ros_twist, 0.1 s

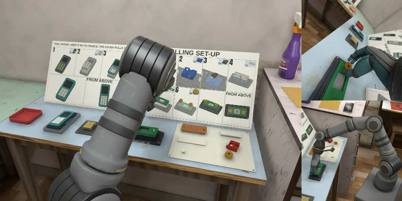R 450 185 47, 0 1 -100, -14 99 1, 27, tips 13 19 104, 20 59 106, 6 59 105. Base. Camera -111 -244 504, 75 47 -46, 53 -85 -1

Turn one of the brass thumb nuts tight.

twist: {linear: {x: 0.000, y: 0.000, z: 0.000}, angular: {x: -0.03, y: 0.03, z: 1.96}}
gripper: {position: 0.026}
thumb: {thumb_x: 0.000, thumb_y: 0.000, thumb_z: 0.000}
index: {index_x: 0.000, index_y: 0.000, index_z: 0.000}
middle: {middle_x: 0.000, middle_y: 0.000, middle_z: 0.000}
cmd_vel: {linear: {x: 0.000, y: 0.000}, angular: {z: 0.00}}
